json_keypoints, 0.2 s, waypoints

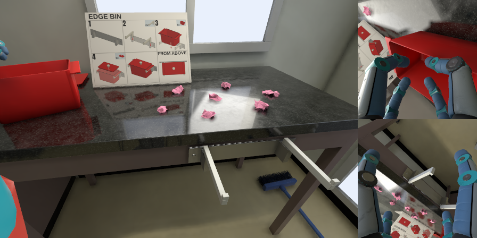R 508 -162 964, 36 39 -85, -74 68 0, 126, tips 0 -73 123, 72 0 123, 0 72 123, -72 0 123. L 166 646 1037, 63 -8 -77, -71 -46 -53, 35, tips 0 24 123, 24 0 123, 0 -24 123, -24 0 123. Base. Head 40 34. Camera 143 57 1130, 63 53 -56, 64 -77 0
{"right": {"points": [465.3, -208.8, 1065.9, 561.8, -211.7, 963.8, 454.2, -112.9, 963.9], "thumb": [0.0, -72.6, 123.2], "index": [72.4, 0.0, 123.3], "middle": [0.0, 72.4, 123.3], "ring": [-72.4, 0.0, 123.3]}, "left": {"points": [90.1, 655.6, 1129.3, 146.0, 633.2, 1021.9, 185.3, 658.3, 1051.4], "thumb": [0.0, 24.2, 122.7], "index": [24.4, 0.0, 122.9], "middle": [0.0, -24.4, 123.0], "ring": [-24.3, 0.0, 123.0]}, "base": [0.0, 0.0, 0.000], "head": [0.699, 0.595]}

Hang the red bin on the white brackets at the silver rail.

{"right": {"points": [466.8, -210.3, 1066.3, 563.6, -212.7, 964.5, 455.6, -114.3, 964.3], "index": [72.3, 0.0, 123.3], "ring": [-72.3, 0.0, 123.3]}, "left": {"points": [85.0, 658.8, 1127.2, 142.9, 639.5, 1020.4, 180.3, 666.0, 1049.7], "thumb": [0.0, 24.4, 122.8], "index": [23.9, 0.0, 122.9], "middle": [0.0, -22.9, 122.4], "ring": [-24.0, 0.0, 123.3]}, "base": [0.1, 0.0, 0.001]}
